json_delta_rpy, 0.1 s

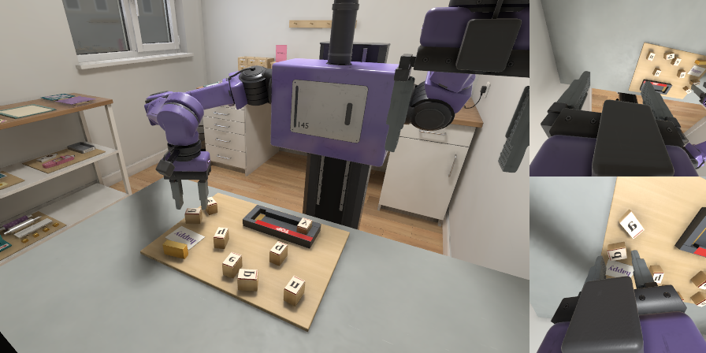R 454 -206 63, 0 0 -100, -45 89 0, 48. L 554 252 328, 0 0 -100, 0 -100 0, 94. Camera 889 216 436, -79 -41 -46, -47 88 1

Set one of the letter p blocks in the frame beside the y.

{"right": {"position": {"x": 0.1, "y": 0.0, "z": -6.4}}}
